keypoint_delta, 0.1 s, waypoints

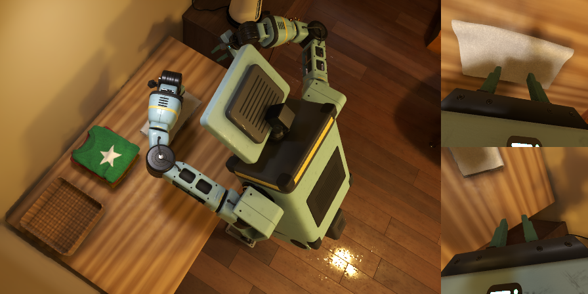R 110 1265 932, -52 85 10, -63 -46 63, 30. L -70 1332 703, 0 100 0, 55 0 83, 55. Base. Camera 1412, 9 92 37, 100 -10 0

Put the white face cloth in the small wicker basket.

R500500499501500501501500501 L498513500501500499500500500 B500500500
